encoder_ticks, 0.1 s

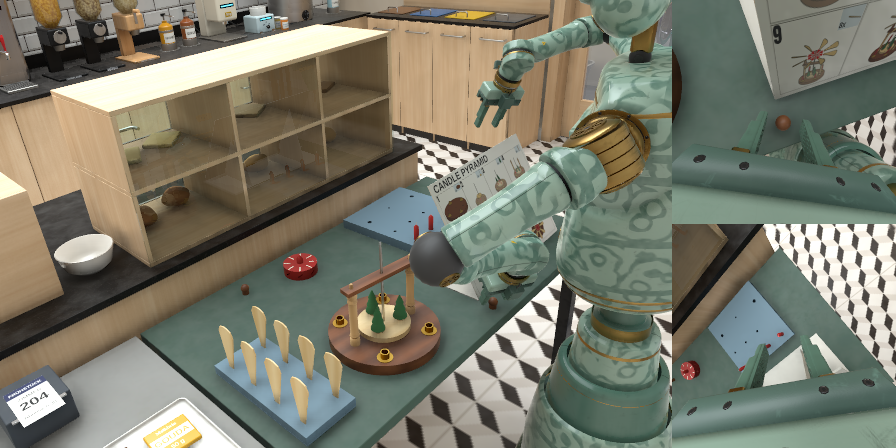R joints 126 66 -121 127 -132 88 -104, 453 -318 297, 39 -10 -92, -61 -78 -17, 46. L joints 63 42 -125 134 21 -77 102, 259 106 34, 38 -33 -87, -65 -76 0, 46. Torso joints 368. Base. Camera -94 1196 853, 52 -71 -48, -83 -55 -7
3478,2804,673,3490,550,3053,860,46,2769,2523,625,3567,2289,1177,3205,46,368,0,0,2048

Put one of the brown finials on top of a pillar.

3478,2804,673,3490,550,3053,860,46,2757,2513,627,3535,2274,1200,3202,46,368,0,0,2048
